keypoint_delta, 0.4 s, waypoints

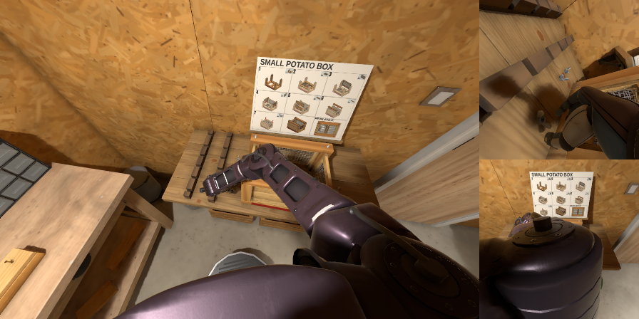R -30 716 342, 34 93 -11, 23 3 97, 20, tips 13 17 104, 13 62 105, 5 37 63, -8 34 55, -18 33 50. Base. Head -11 54. Camera 754, 0 81 58, 100 0 0

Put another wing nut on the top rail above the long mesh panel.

R507520497499501497499502506t500500500i500500500m500500500r499500500l500499500 B500500500
